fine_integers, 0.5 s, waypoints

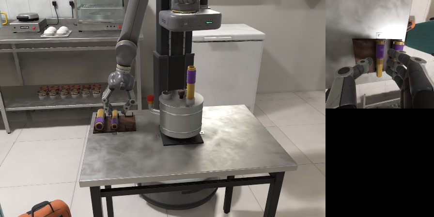R 350 -423 89, 0 -21 -98, -19 -96 20, 37, tips 0 -31 176, 30 29 179, 0 29 178, -30 29 178. Camera 1548 -587 663, -86 27 -43, 30 95 0
34974,-42347,8887,29184,-2833,328,3693,0,-3129,17610,3034,2888,17854,0,2895,17793,-3034,2922,17844

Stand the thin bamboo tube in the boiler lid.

34945,-43341,4725,29156,-2649,170,3729,0,-3168,17615,3034,2884,17859,0,2837,17799,-3034,2916,17849
